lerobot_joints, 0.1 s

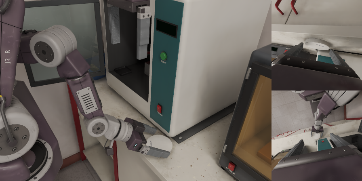R joints -7 8 75 0 96 7, 379 -149 1290, 0 0 -100, 0 100 0, 110. L joints -53 68 98 42 -45 -12, 489 -176 905, 79 -25 -56, 31 95 0, 110. Torso joints 747. Camera 82 -604 1506, 49 68 -54, 82 -58 0
{"right_j1.pos": -7.1, "right_j2.pos": 8.4, "right_j3.pos": 75.2, "right_j4.pos": 0.0, "right_j5.pos": 96.4, "right_j6.pos": 7.0, "right_grip.pos": 100, "left_j1.pos": -53.1, "left_j2.pos": 68.3, "left_j3.pos": 97.8, "left_j4.pos": 42.5, "left_j5.pos": -45.2, "left_j6.pos": -11.5, "left_grip.pos": 100, "t1.pos": 746.5}

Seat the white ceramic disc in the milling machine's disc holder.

{"right_j1.pos": -7.1, "right_j2.pos": 8.4, "right_j3.pos": 75.2, "right_j4.pos": 0.0, "right_j5.pos": 96.4, "right_j6.pos": 7.0, "right_grip.pos": 100, "left_j1.pos": -53.1, "left_j2.pos": 68.3, "left_j3.pos": 97.7, "left_j4.pos": 42.6, "left_j5.pos": -45.0, "left_j6.pos": -11.7, "left_grip.pos": 72, "t1.pos": 746.5}
